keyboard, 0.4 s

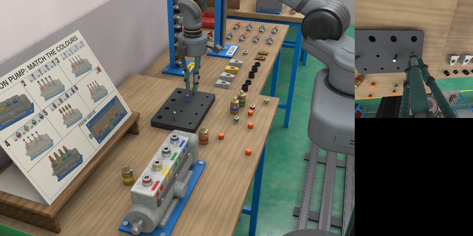R 36 692 1239, 0 100 0, -37 0 93, 22. Base. Camera 1512, -2 56 83, 100 3 0

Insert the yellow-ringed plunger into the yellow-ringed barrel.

> x15
